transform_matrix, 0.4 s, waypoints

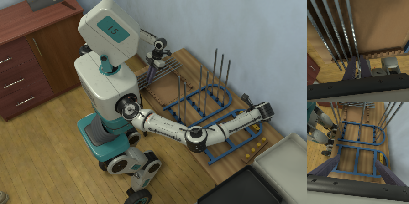R 476 -444 958, 2 54 -84, 100 -4 -1, 128. L 354 174 780, -42 -2 -91, 5 -100 0, 15. Base. Camera -246 -1008 2189, 29 56 -78, 84 -54 -8
right matrix: 0.039 0.999 0.019 0.476 0.838 -0.043 0.544 -0.444 0.545 -0.005 -0.839 0.958; gripper: 0.128
left matrix: 0.907 0.046 -0.419 0.354 0.041 -0.999 -0.020 0.174 -0.420 0.001 -0.908 0.780; gripper: 0.015
base: 0.000 0.000 0.000

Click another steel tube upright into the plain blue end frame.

left matrix: 0.908 0.045 -0.416 0.355 0.041 -0.999 -0.019 0.174 -0.417 0.000 -0.909 0.745
